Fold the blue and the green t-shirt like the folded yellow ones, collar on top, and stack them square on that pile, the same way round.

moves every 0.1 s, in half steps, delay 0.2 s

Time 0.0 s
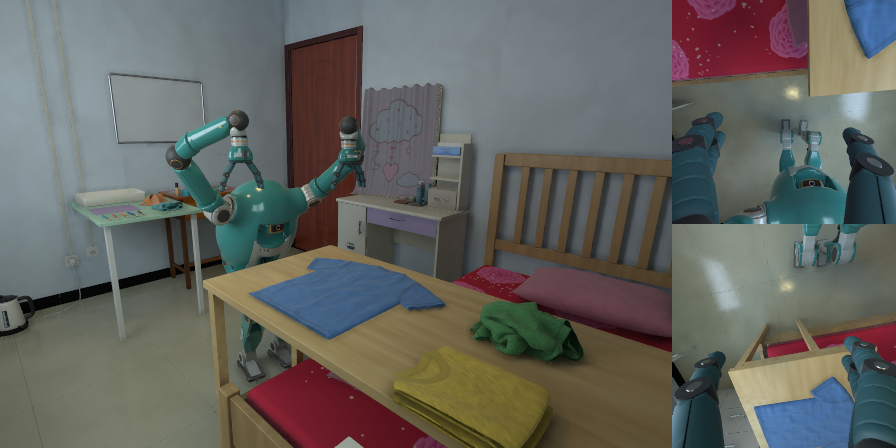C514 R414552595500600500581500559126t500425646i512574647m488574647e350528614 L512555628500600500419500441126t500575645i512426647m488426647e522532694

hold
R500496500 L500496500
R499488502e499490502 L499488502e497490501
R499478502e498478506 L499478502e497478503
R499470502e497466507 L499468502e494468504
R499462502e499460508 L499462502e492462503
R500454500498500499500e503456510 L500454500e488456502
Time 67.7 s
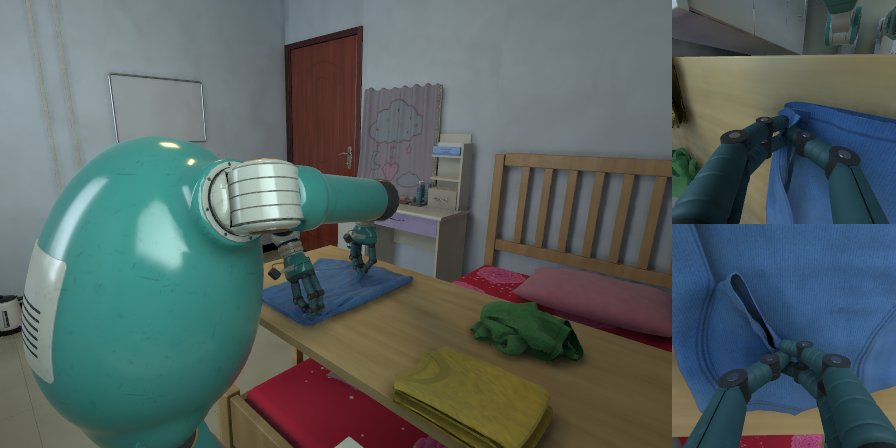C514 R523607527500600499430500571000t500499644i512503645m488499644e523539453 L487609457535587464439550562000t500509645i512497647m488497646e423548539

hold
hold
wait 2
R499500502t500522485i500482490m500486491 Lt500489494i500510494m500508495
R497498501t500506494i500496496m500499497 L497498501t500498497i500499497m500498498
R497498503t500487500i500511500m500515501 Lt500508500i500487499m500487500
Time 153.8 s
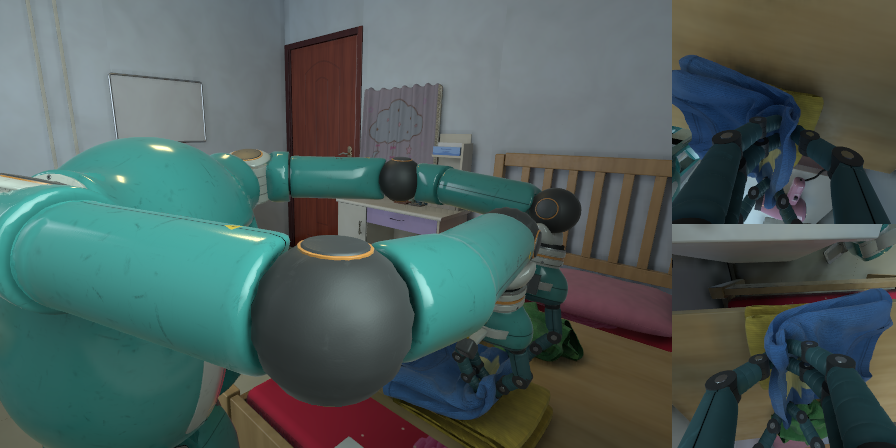C514 R556588367509598520430492571004t500487646i512508647m488507648e500529300 L577589388482598488580507441004t500514646i512491647m488493647e535527449

R505520493497500497500 L507520494497498497500
R505516493 L506514496497498497500
R502510496498500499500 L503508497
L501504498
hold
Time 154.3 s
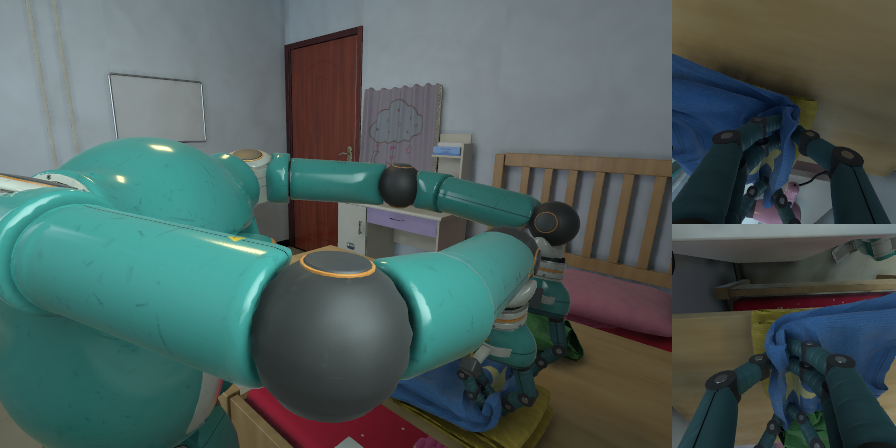C514 R557594365512598517430496571004t500487646i512508646m488507647e500531300 L579595386485598485581503442004t500514646i512491647m488493647e535530448

hold
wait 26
R503498497499502497500t500510495i500495497m500493496 L503498499499500497500t500490495i500506497m500507496
R505498493497502497500t500497498i500507500m500506499e500488500 L506498496498500495500t500503498i500493499m500493499
R505498493495500496500t500483499i500521500m500522499 L507498494496498494500t500516499i500479500m500478499
R507496494496500494500t500479500i500525501m500526500 L505498493495498496500t500521500i500475500m500477500
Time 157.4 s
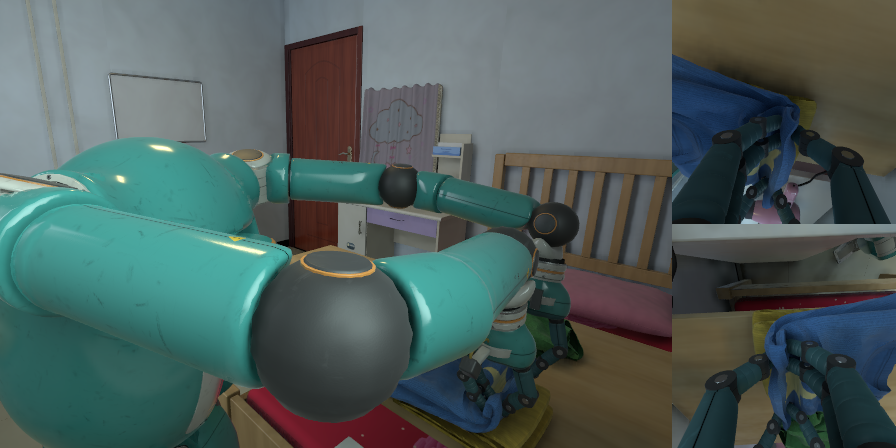C514 R558594364513598516430498571004t500487646i512508646m488507647e500531300 L579595385487598484582502442005t500514646i512491647m488493647e535531448

R506498496496500494500t500479500i500522500m500524499 L504498495495500496500t500520500i500478500m500476499
R507496494495500496500t500490500i500512500m500513500 L505496493498500495500t500510500i500489500m500487500
R505496493495502496500m500505500 L505496493498500495500m500494500
R507498494495502496500i500501500 L505498493496500494500
R506498496495500496500 L504498495496500494500
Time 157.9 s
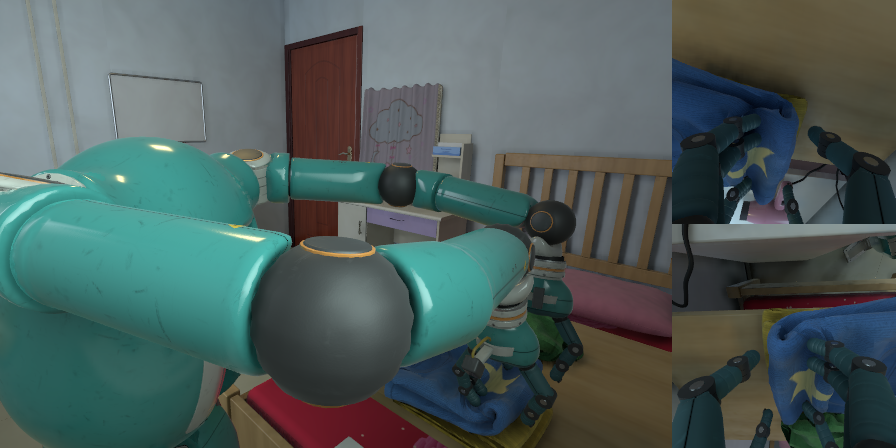C514 R559593362517598512430504572052t500464645i512534647m488534646e500529300 L581594384492598481582496443052t500536645i512466646m488466646e535530450

R506496496495500496500 L506498496495498496500
R507496494496500494500 L507496494495498496500
R505498493496500494500 L505498493496500494500
R504498495495502496500 L503496493496500494500
R506496496495502496500 L505496493498500495500
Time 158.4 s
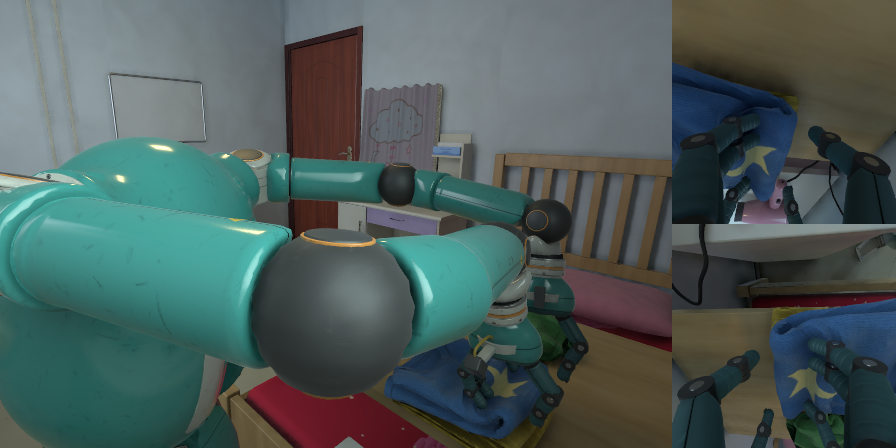C514 R561593361522597507431510572053t500464645i512534647m488534647e500528300 L582594382496597477582490444053t500536645i512466647m488466647e535530451

R506498496495500496500 L507498494498500495500
R505498493495500496500 L507498494495500496500
R505498493495500496500 L504498495495498496500
R507498494495500496500 L504496495496498494500
R507498494495500496500 L507498494496500494500
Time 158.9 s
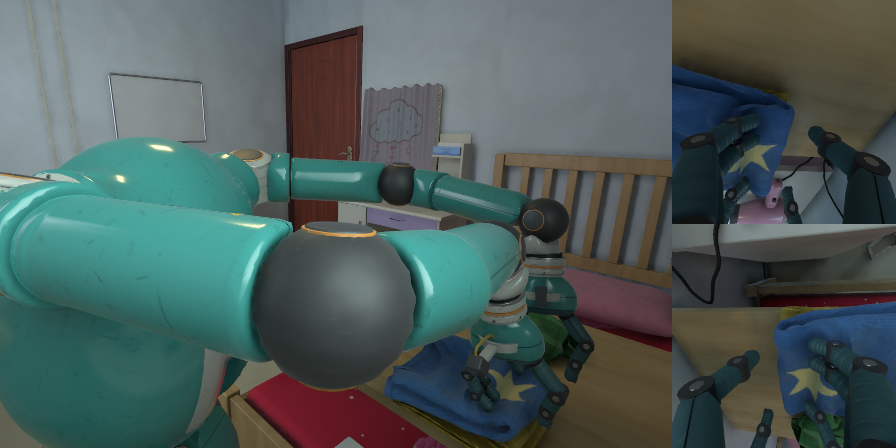C514 R563592359526596503432516572053t500464645i512534647m488534647e500527301 L584593380501597474582484444053t500536645i512466647m488466647e535530453

R505496493498502495500 L506498496498500495500
R502498496499502497500 L503500497499500497500
R501500498498500499500
hold
hold
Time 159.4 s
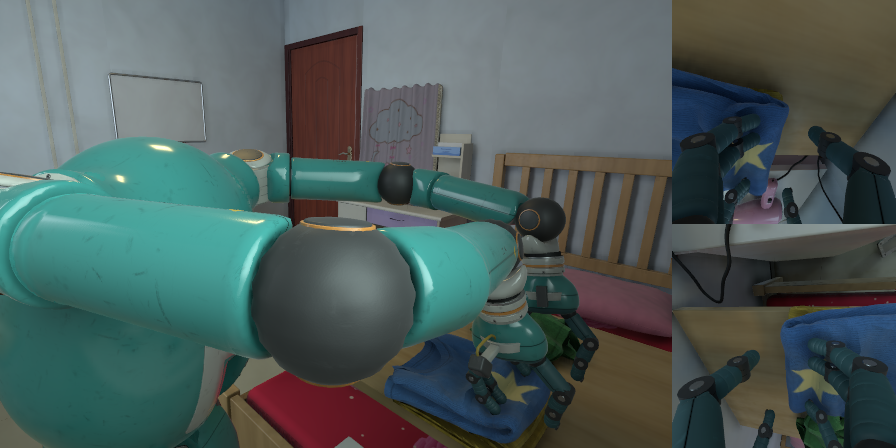C514 R564592358529596500433520572053t500464645i512534647m488534647e500526301 L585592379505596472581479445053t500536645i512466647m488466647e535530454

hold
R500484500 L500482500e501484503
R500466500 L500464500e501474503
R500458500 L500456500
R499458502 L498458499
R499462502500498500500 L500464500500496500500
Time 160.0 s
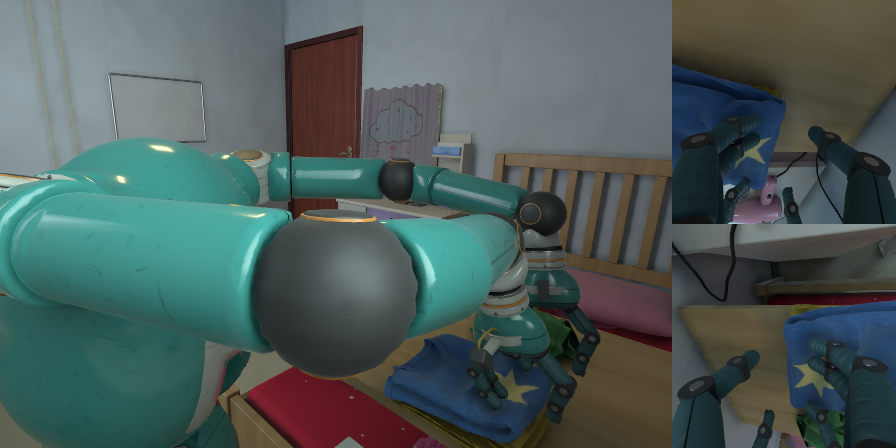C514 R564588358529596499433521571053t500464645i512534647m488534647e500524300 L585589379505596472581479445053t500536645i512466647m488466647e535527454

R498466499502496501500 L500466504501492498500
R490468498502494501500 L502470516501488498500
R478466495501492503500 L503470529503484497500
R465470495501490503500 L505472545503480497500
R457472493501490503500e480476470 L507474557503478497500
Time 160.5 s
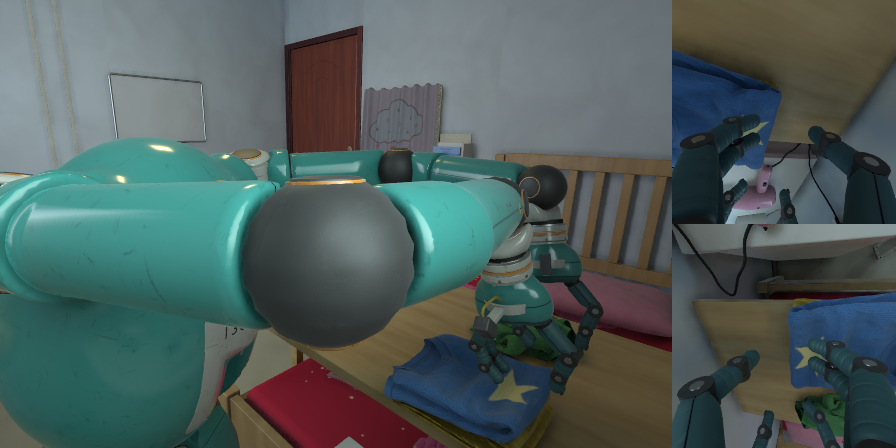C514 R564579358529596501432520570053t500464645i512534647m488534647e499519299 L585579380507596472583479448053t500536645i512466647m488466647e535522456

R452474491501488503500 L508476564503478497500e490474552
R450474490501488503500 L509478568503478497500e488474551
R452478491502488501500 L508482564503478497500e485480548
R454484490501488503500 L506490559503476497500
R461488490501490503500 L506492550500474496500
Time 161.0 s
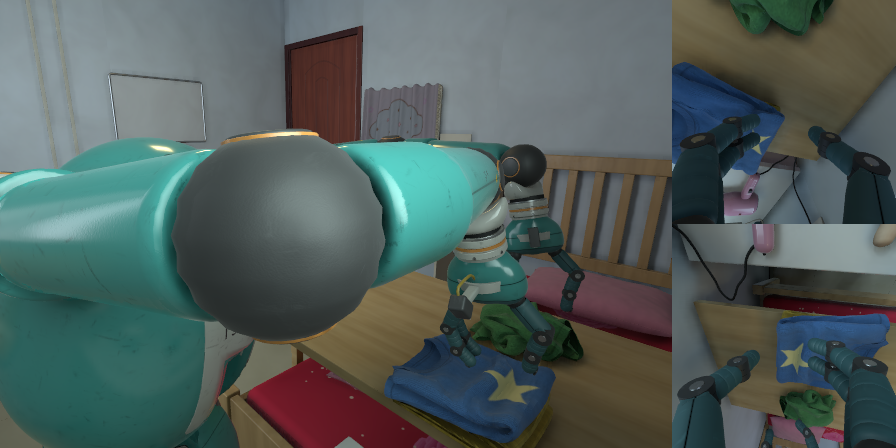C514 R551570356527596505424518562053t500464645i512534647m488534647e493514291 L587572396516596478592477467053t500536645i512466647m488466647e532516469

R466490493501494503500 L503496545497472497500
R469490492500494500500 L504496543496470498500
R471490492500494500500 L503494540496470500500
R471492492500494500500 L503496536496472500500
R471492492500494500500 L505496536494472498500
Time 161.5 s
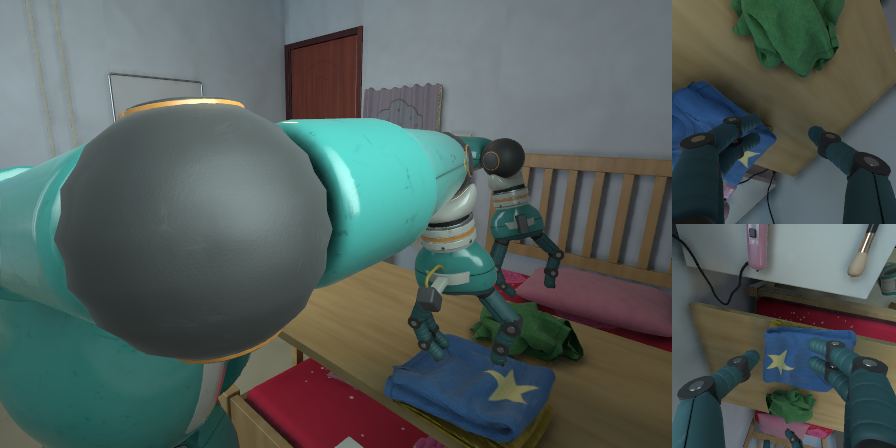C514 R541566353526596508419517556053t500464645i512534647m488534647e487511284 L589569410524595482596474492053t500536645i512466647m488466647e528513480

R473492493499494502500 L503496534494472498500
R475494492499494502500 L502496533496472498500
R477494493 L503498529496474498500e489488517
R477496493502496501500 L502498527496474498500
R479496494500494500500 L501496524496474498500
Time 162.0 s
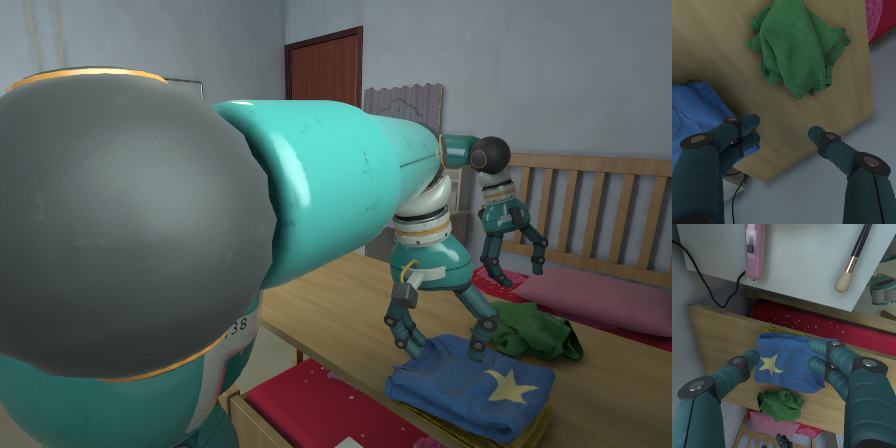C514 R533564351525596509416517551053t500464645i512534647m488534647e483510280 L590568420530594485595473519053t500536645i512466647m488466647e525512487

R481498492500494500500 L500500522496476498500
R485496494500496500500 L501500520496478498500
R485498494500496500500 L501500518496478498500
R487498495500496500500 L500500515498480499500
R489500495500496500500 L499498513498480499500
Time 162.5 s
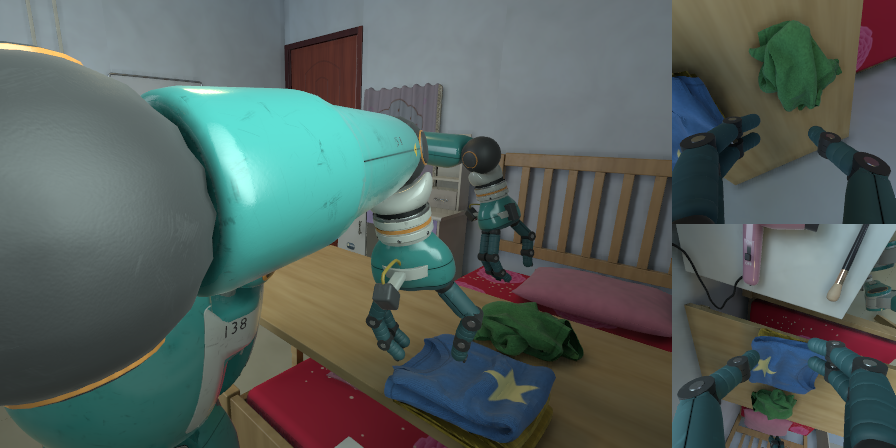C514 R528563349525596511414517547053t500464645i512534647m488534647e479509276 L590568427534593489587473541053t500536645i512466647m488466647e522511491

R491500494499496502500 L498498510498482499500
R491500494 L499500508498486499500
R494498498500498500500 L500500504498492499500
hold
R500500500 L500500500
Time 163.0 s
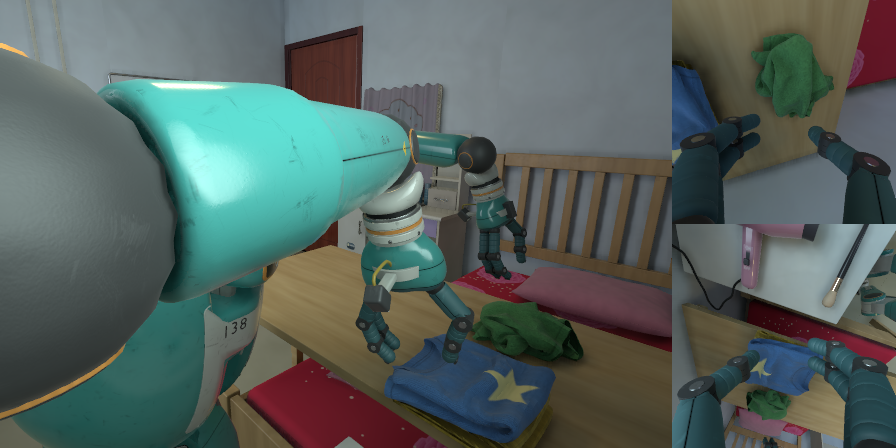C514 R525563348524596511412517544053t500464645i512534647m488534647e477509274 L590568430537593493578473557053t500536645i512466647m488466647e521510493

hold
B500500501
B500501506
B499501517
B499502529
B499503541
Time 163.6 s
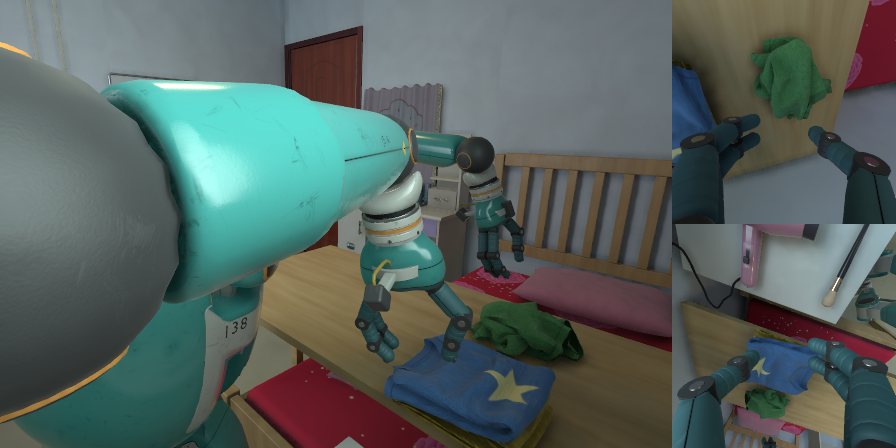C514 R525563349524596512411517542053t500464645i512534647m488534647e477509275 L590568432537593494577474558053t500536645i512466647m488466647e521510494

B498504551
B498505560
B498505567
B497505572
B497506575
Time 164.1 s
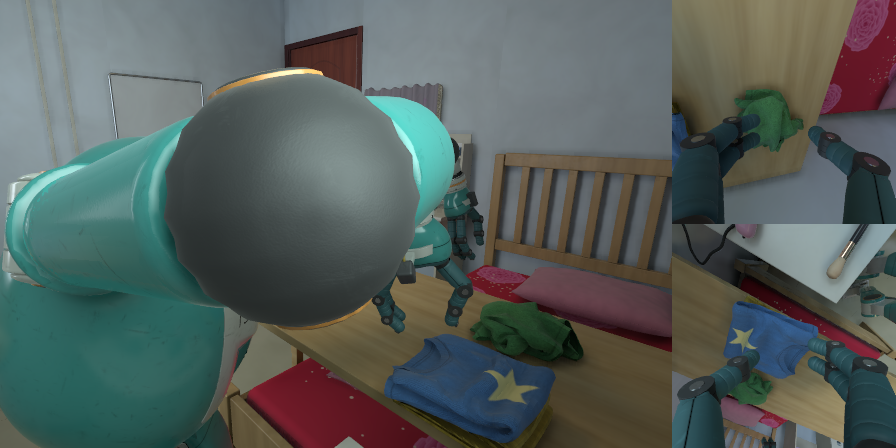C514 R532563370522596516405517525053t500464645i512534647m488534647e496509286 L580568464538593500564474572053t500536645i512466647m488466647e503510509

B497506576
B497506575
B498505573
B498505567
B498505561
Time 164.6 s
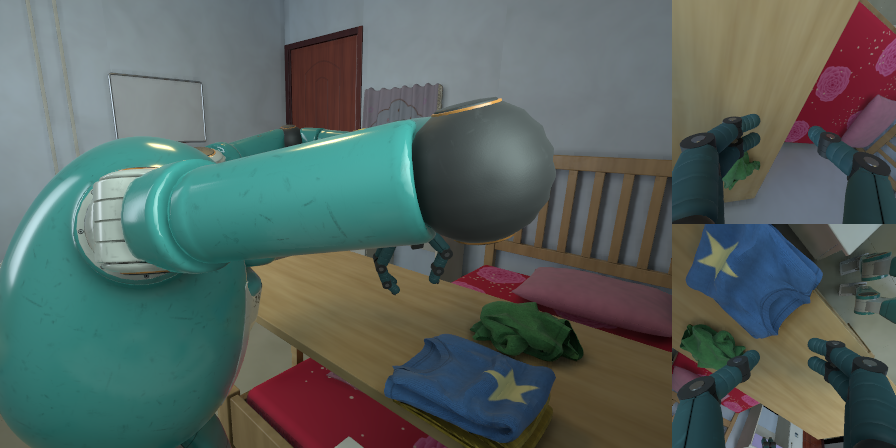C514 R534563403516596521402517497053t500464645i512534647m488534647e523509313 L553568507536593511542474587053t500536645i512466647m488466647e467510529

B498504552
B498503543
B499502531
B500501520
B500501509
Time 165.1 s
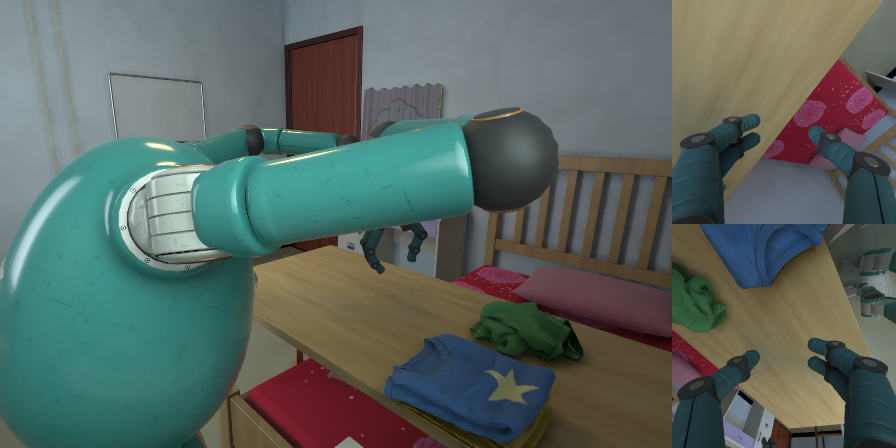C514 R530563427512596524404517477053t500464645i512534647m488534647e539509338 L528568532533593518523474594053t500536645i512466647m488466647e436510536

B502502511
B506503526
B510506544
B513508556
B513508560
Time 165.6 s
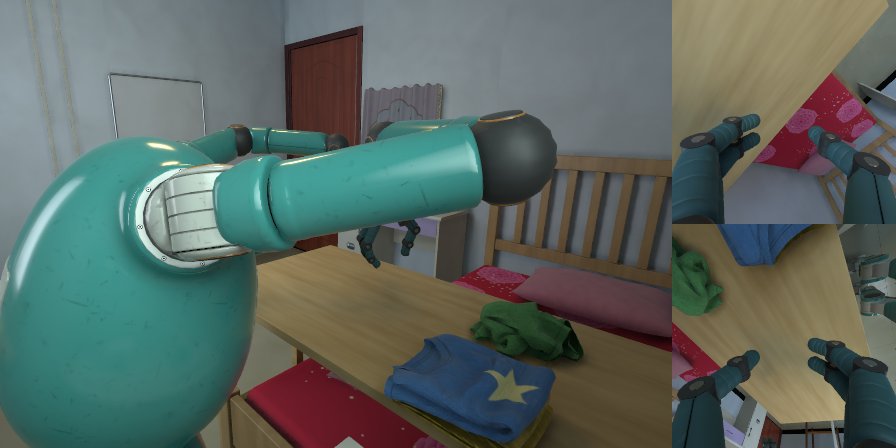C514 R528563436510596525406517470053t500464645i512534647m488534647e543509347 L518567541531593521516473595053t500536645i512466647m488466647e427510538

B512507557
B510506546
B507504530
hold
hold
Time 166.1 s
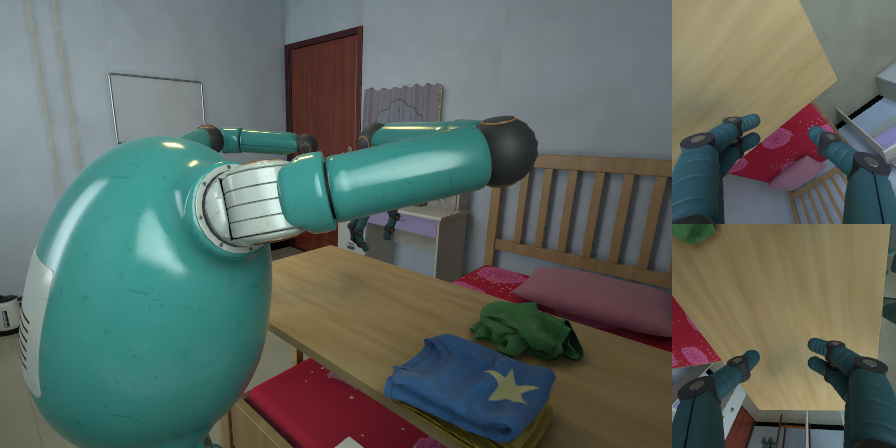C514 R523563463505596526414517452053t500464645i512534647m488534647e556509380 L493568564527593526497474596053t500536645i512466647m488466647e403510542

hold
hold
hold
R504500502t500499500i500501500m500501500
R517502496500506500500t500492500i500509500m500509500
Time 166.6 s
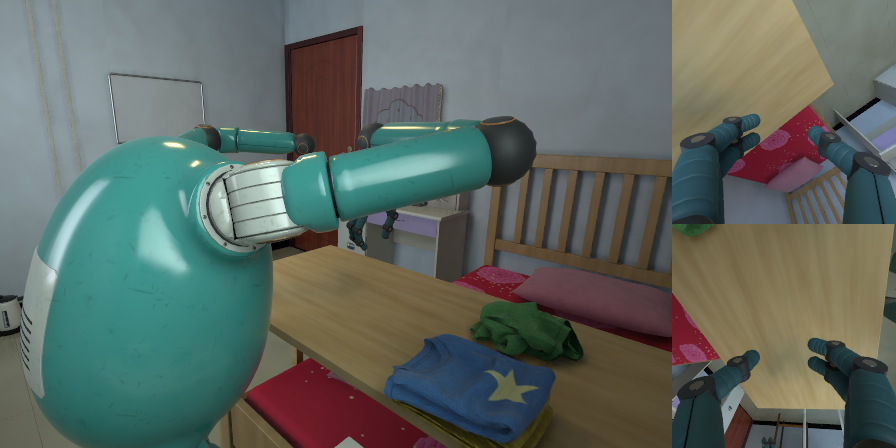C514 R523563463504596527414517451053t500464645i512534647m488534647e557509383 L492568564526593527496474596053t500536645i512466647m488466647e401510543

R532504491501514498500
R541506491501518498500t500493500m500507500
R543506490501518498500
R548506489501518498500
R550506488501520498500
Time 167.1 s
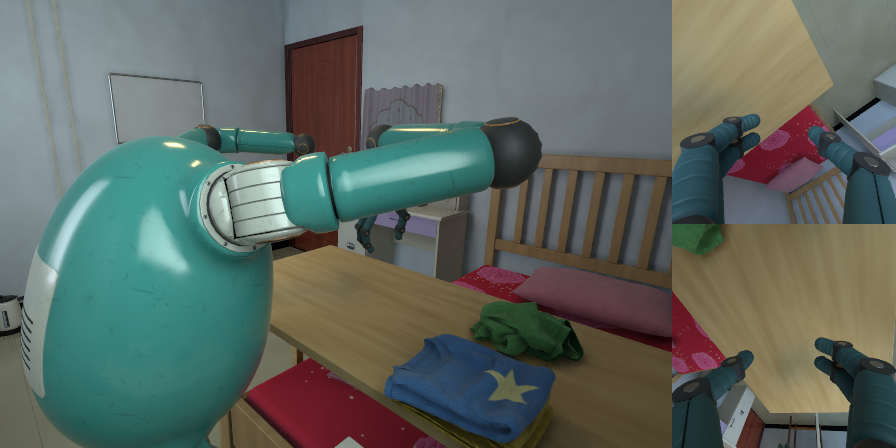C514 R530564462508596526410518460068t500457645i512542647m488542647e557510380 L492568565526593527496474596053t500536645i512466647m488466647e401510543

R555506488501522498500
R557508487501524498500
R557510487501524498500
R562510486502524496500
R564508485502526496500
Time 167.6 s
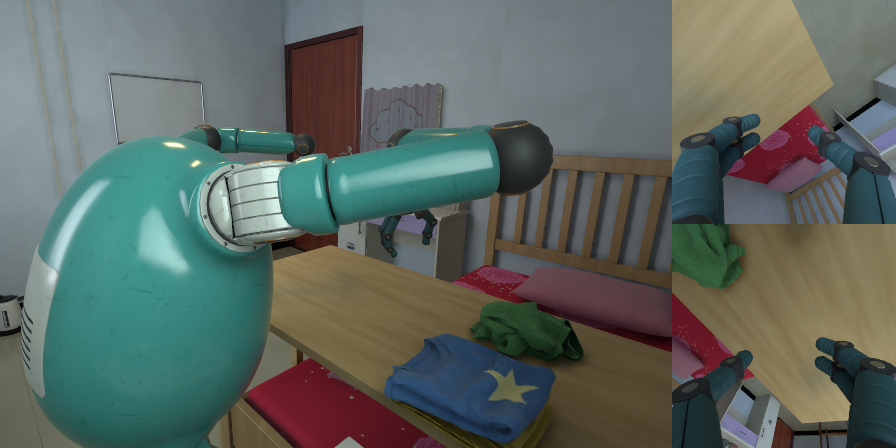C514 R545566459514596525404520480069t500456645i512543647m488542647e557511373 L492568565526593527496474596053t500536645i512466647m488466647e401510543

R564510485501528498500
R566510486503526499500e498498484
R569510485506526500500
R571508484508526501500
R572510482510526502500
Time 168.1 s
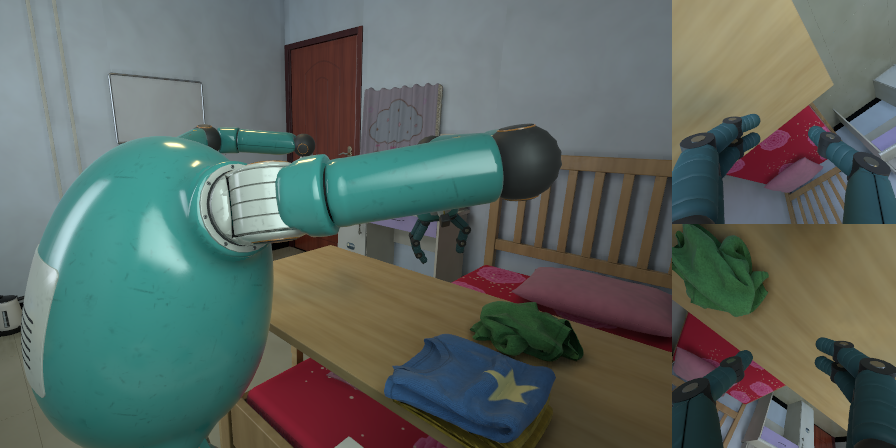C514 R563568455521595522402521504069t500456645i512543647m488542647e557512368 L492568565526593527496474596053t500536645i512466647m488466647e401510543

R572510482510526502500
R574510483510526502500
R571510484512524503500
R570512483512524503500
R570512483510526502500
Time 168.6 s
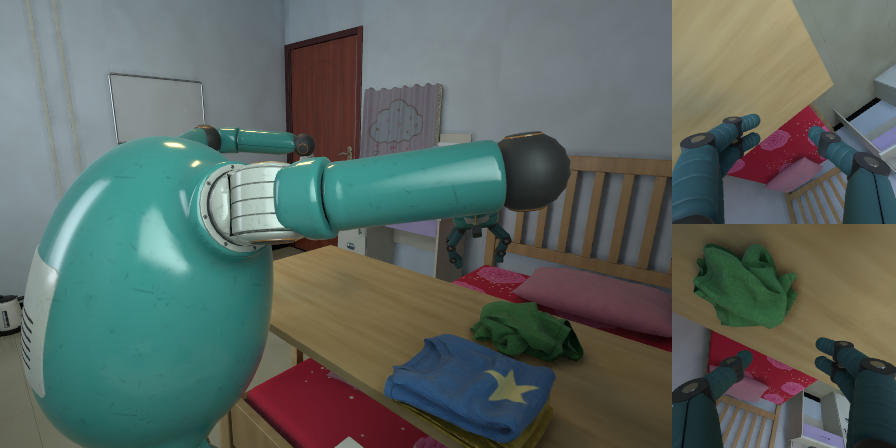C514 R583571451525593526406517530069t500456645i512543647m488542647e557514363 L492568565526593527496474596053t500536645i512466647m488466647e401510543

R567514484510526502500
R563514489510522502500
R558514489510522502500
R555514492510522502500e503506510
R552518495508520501500
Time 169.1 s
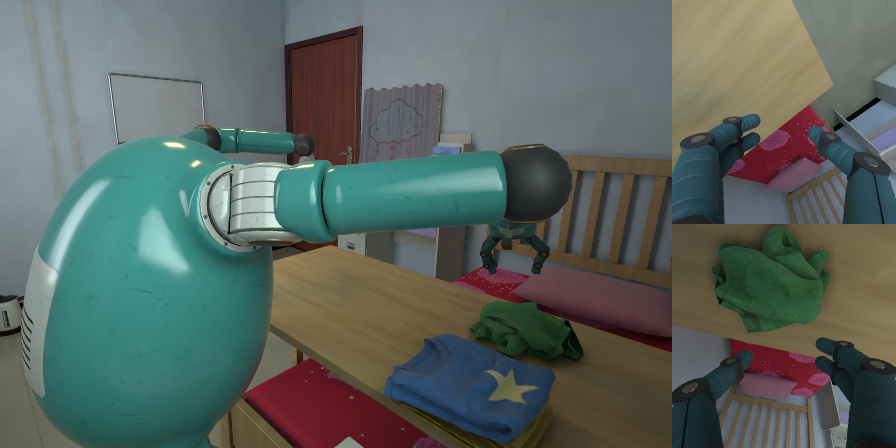C514 R602574447528592529415510552069t500456645i512543647m488542647e557517361 L492568565526593527496474596053t500536645i512466647m488466647e401510543

R547522496506518502500 L500500500
R543528496505514504500
R539528499505512504500
R537530500504510502500
R532532502504510502500
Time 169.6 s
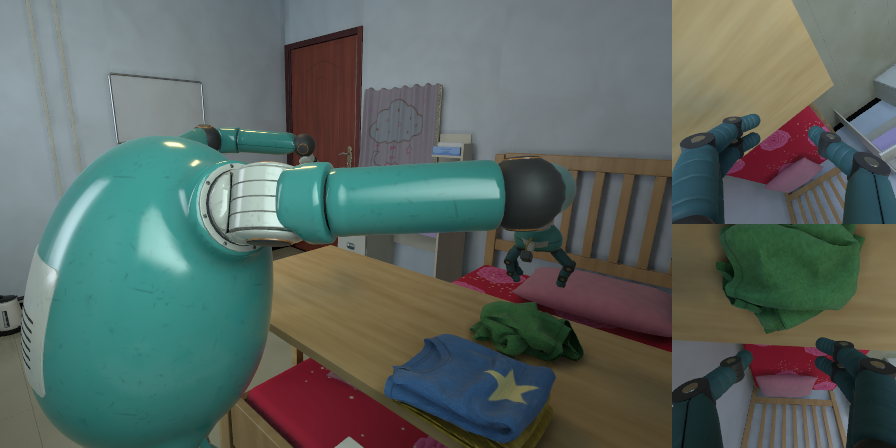C514 R615580446530591530425503566069t500456645i512543647m488542647e558521365 L492568565526593527496474596053t500536645i512466647m488466647e401510542

R527528502504510502500
R517516500
hold
hold
hold
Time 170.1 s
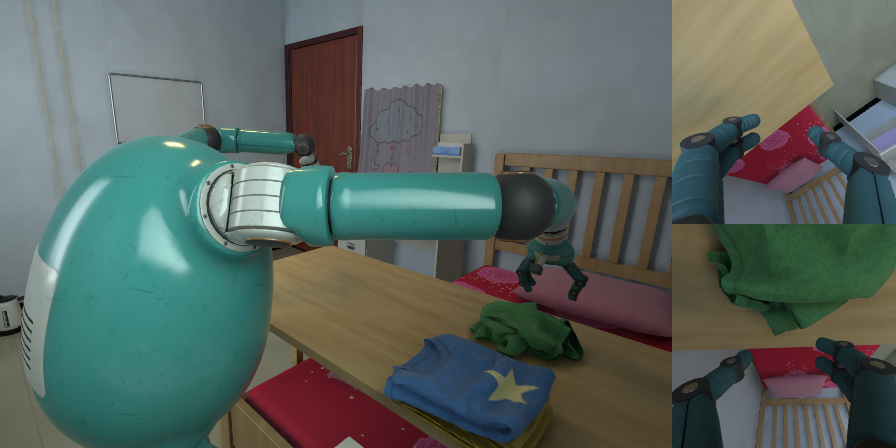C514 R622587446530590530430500571069t500456645i512543647m488542647e559526370 L492568565526593527496474596053t500536645i512466647m488466647e401510542

hold
hold
R505508504499500502500
R508514507497500501500
R508520507497500503500
R510522508
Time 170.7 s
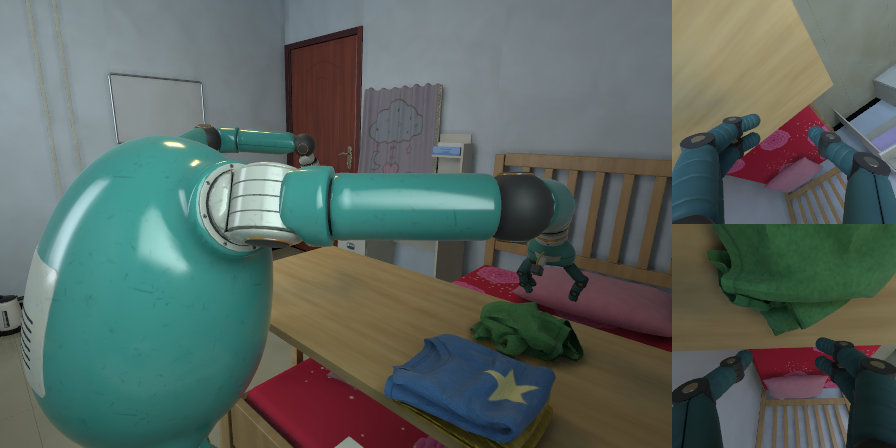C514 R623588447530591530430500571069t500456645i512543647m488542647e559526371 L492568564526593527496474596053t500536645i512466647m488466647e401510542

R510524508497500501500
R510524508497500503500
R510528508497500503500
R510530508497500503500
R508530507
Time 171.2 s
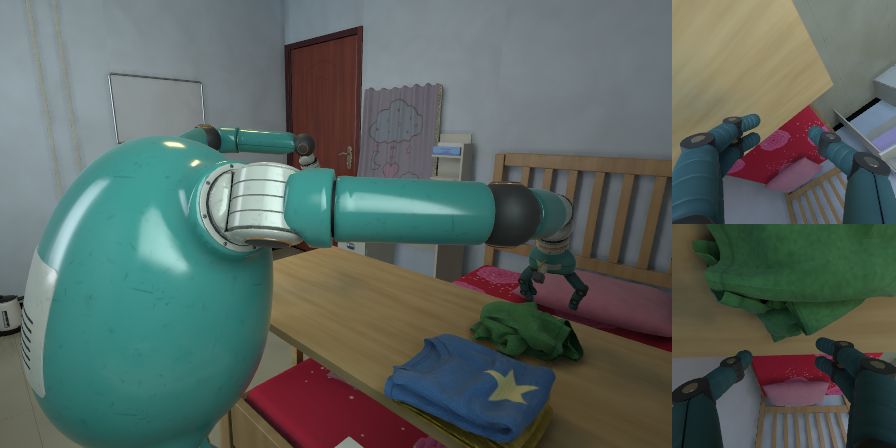C514 R625594449527592527430500571069t500456645i512543647m488542647e559530378 L492568565526593527496474596053t500536645i512466647m488466647e401510542

R506528507499500502500
R505528504497500501500
R505528504497500501500
R505528504
R503526503499500502500
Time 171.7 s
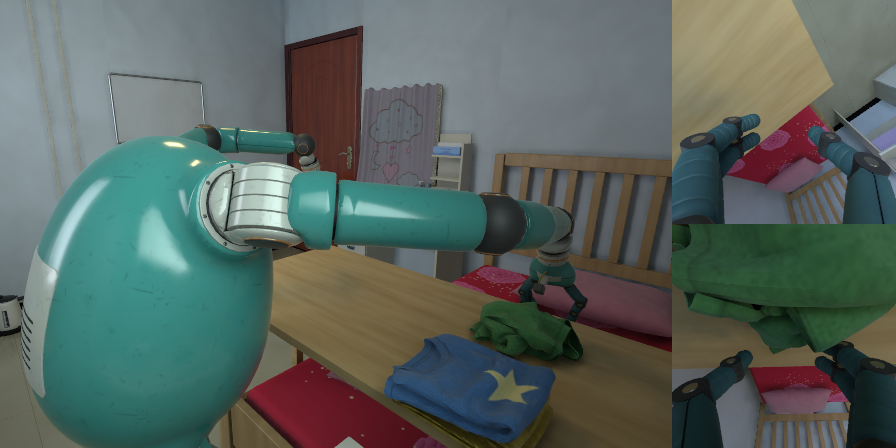C514 R627602451525593525429500571069t500456645i512543647m488542647e558535385 L492568564526593527496474596053t500536645i512466647m488466647e401510542

R502522501497502501500
R501518503497500501500
R502510501
R500504500
hold
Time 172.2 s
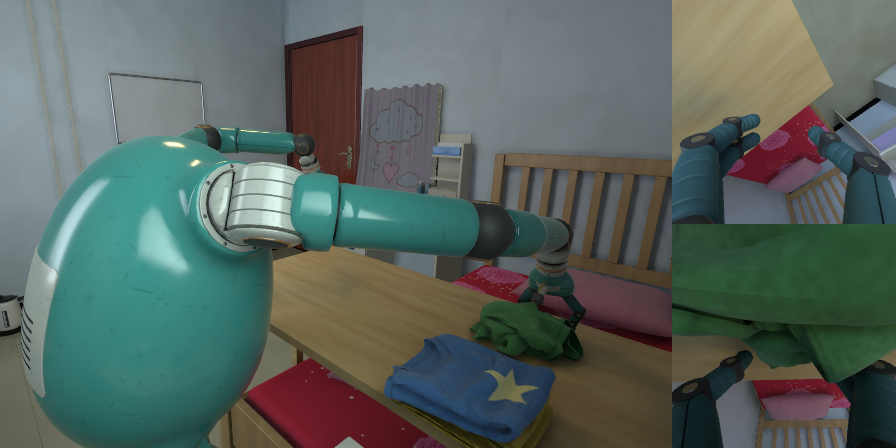C514 R628608451524594524430500571069t500456645i512543647m488542647e557540390 L492568565526593527496474596053t500536645i512466647m488466647e401510542

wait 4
R502502501
hold
hold
R500500500
R500502500
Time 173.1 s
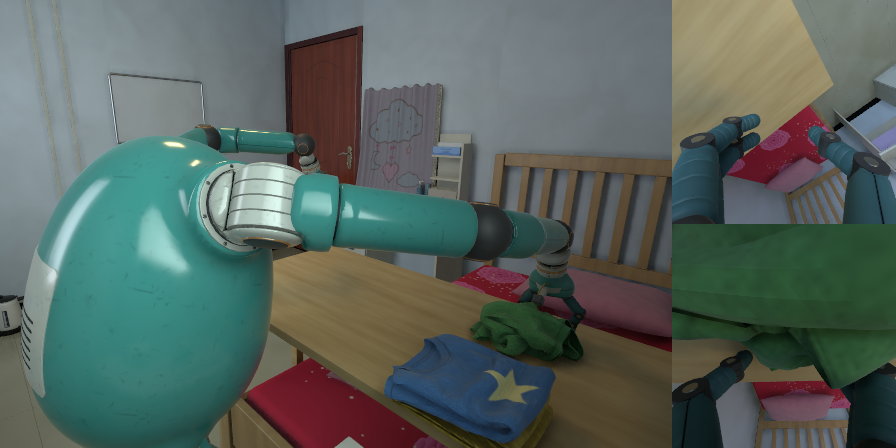C514 R628609451524594524429500571069t500456645i512543647m488542647e557540391 L492568565526593527496474596053t500536645i512466647m488466647e401510542

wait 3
Rt500505500i500495500m500495500
hold
Rt500505500
Rt500505500i500495500m500495500
Rt500505500i500495500m500495500
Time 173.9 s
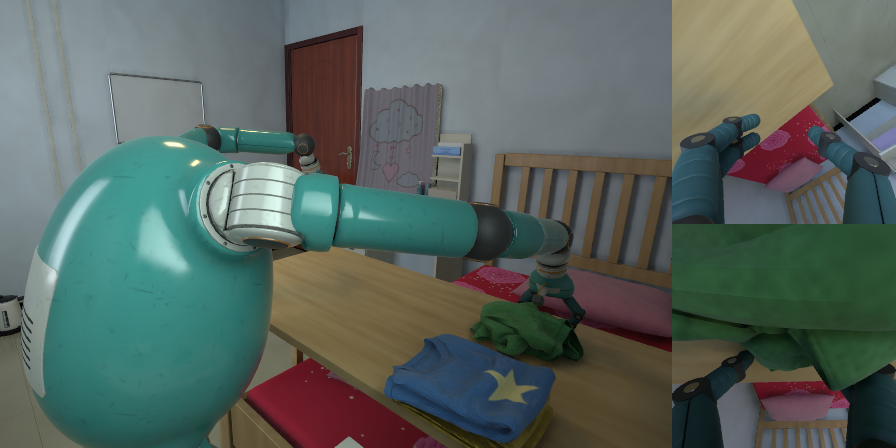C514 R628609451524594524430500571064t500459645i512540647m488540647e557540391 L492568565526593527496474596053t500536645i512466647m488466647e401510542

Rt500505500i500495500m500495500
Rt500505500i500495500m500495500
Rt500505500i500495500m500495500
Rt500505500i500495500m500494500
R502502501t500505500i500495500m500494500
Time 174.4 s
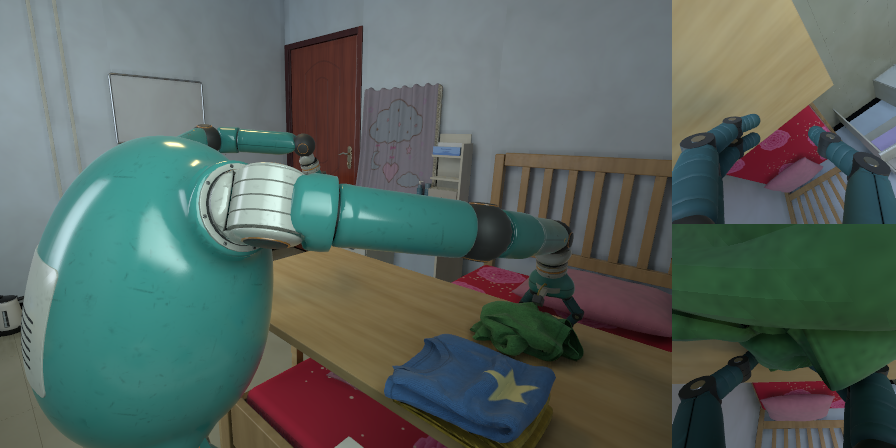C514 R628609451524594524430500571051t500466646i512534647m488533647e557540391 L492568565526593527496474596053t500536645i512466647m488466647e401510542

Rt500505500i500495500m500494500
Rt500505500i500495500m500494500
Rt500505500i500495500m500494500
R500504500t500505500i500495500m500494500
Rt500505500i500495500m500494500
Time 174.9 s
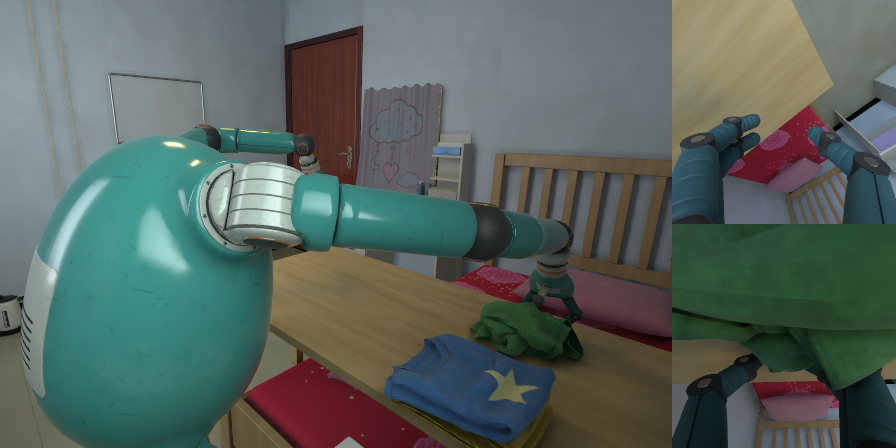C514 R628609452524594524430500571037t500473646i512529647m488525647e556540392 L492568565526593527496474596053t500536645i512466647m488466647e401510542

R500502500t500505500i500495500m500494500
Rt500505500i500495500m500494500
Rt500505500i500495500m500494500
Rt500505500i500495500m500494500
R501504498t500505500i500495500m500494500
